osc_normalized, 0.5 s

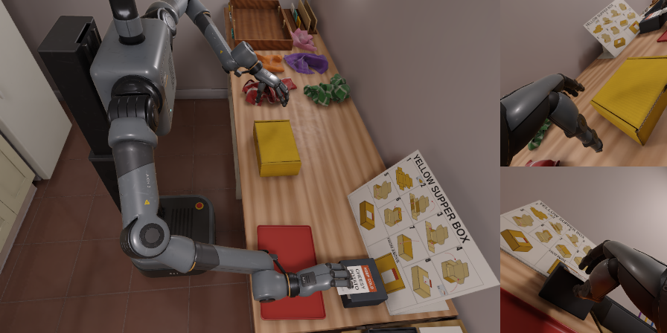R 607 -533 901, 82 2 -58, 58 1 82, 34, tips 16 22 124, 26 72 125, 6 72 124, -15 72 121. L 495 175 974, 16 -17 -97, -89 39 -22, 96, tips 17 13 122, 29 -106 123, 6 -107 125, -18 -107 121. Base. Camera 278 -780 1743, 10 62 -78, 99 -9 6

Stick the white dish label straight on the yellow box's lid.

[0.021, 0.001, 0.000, 0.000, 0.000, 0.000, 0.30, 0.000, 0.000, 0.000, 0.000, 0.000, 0.000, 0.000, 0.000, 0.000, 0.000, 0.000, 0.000, 0.000, 0.000, 0.000, 0.000, 0.000, 0.000, -1.00, 0.000, 0.000, 0.000, 0.000, 0.000, 0.000, 0.000, 0.000, 0.000, 0.000, 0.000, 0.000, 0.000, 0.000, 0.000]
